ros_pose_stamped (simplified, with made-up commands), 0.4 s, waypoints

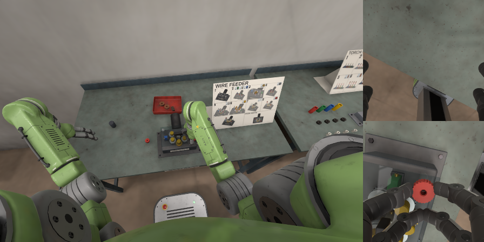R 414 -109 123, -1 -1 -100, -97 -24 1, 18, tips 18 -17 145, 18 17 145, -18 4 145, -18 -5 145. L 419 423 216, 0 0 -100, 49 -87 0, 126, tips 18 74 147, 18 -74 147, -18 -74 147, -18 74 147. Base. Head -8 58. Camera 101 -10 825, 52 -7 -85, -14 -99 0
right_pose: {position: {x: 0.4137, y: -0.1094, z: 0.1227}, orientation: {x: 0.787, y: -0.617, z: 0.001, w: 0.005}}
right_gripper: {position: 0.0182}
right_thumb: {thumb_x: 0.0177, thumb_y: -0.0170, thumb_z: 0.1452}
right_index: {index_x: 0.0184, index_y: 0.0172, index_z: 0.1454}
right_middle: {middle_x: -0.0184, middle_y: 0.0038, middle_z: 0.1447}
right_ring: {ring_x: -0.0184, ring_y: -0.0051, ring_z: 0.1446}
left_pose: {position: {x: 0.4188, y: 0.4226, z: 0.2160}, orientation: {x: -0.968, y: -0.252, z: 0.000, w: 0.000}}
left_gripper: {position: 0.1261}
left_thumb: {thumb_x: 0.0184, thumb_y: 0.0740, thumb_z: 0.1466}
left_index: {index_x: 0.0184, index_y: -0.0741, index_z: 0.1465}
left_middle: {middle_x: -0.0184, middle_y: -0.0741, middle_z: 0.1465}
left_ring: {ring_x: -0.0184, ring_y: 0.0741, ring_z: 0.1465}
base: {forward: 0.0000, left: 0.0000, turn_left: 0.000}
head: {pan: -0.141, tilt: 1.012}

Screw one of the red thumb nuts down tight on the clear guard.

right_pose: {position: {x: 0.4139, y: -0.1079, z: 0.1232}, orientation: {x: 0.776, y: -0.631, z: 0.001, w: 0.003}}
right_gripper: {position: 0.0038}
right_thumb: {thumb_x: 0.0185, thumb_y: 0.0157, thumb_z: 0.1255}
right_index: {index_x: 0.0184, index_y: -0.0289, index_z: 0.1124}
right_middle: {middle_x: -0.0184, middle_y: -0.0382, middle_z: 0.1087}
right_ring: {ring_x: -0.0184, ring_y: 0.0372, ring_z: 0.1084}
left_pose: {position: {x: 0.4186, y: 0.4229, z: 0.2160}, orientation: {x: -0.968, y: -0.252, z: 0.000, w: 0.000}}
base: {forward: 0.0001, left: 0.0001, turn_left: 0.000}
head: {pan: -0.143, tilt: 1.009}
